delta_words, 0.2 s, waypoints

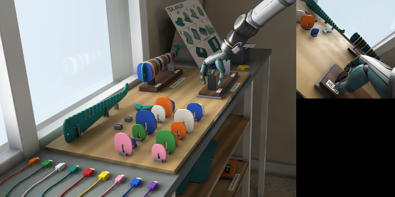R 193 399 1249, -4 100 -8, -90 0 43, 26, tips 12 13 104, 12 66 105, 5 37 62. Base. Camera 457, -2 34 94, 100 6 0

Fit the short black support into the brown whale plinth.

R up 14 near 5 tipaway 0 open 1t500500500i500501500m500500500 B500500500
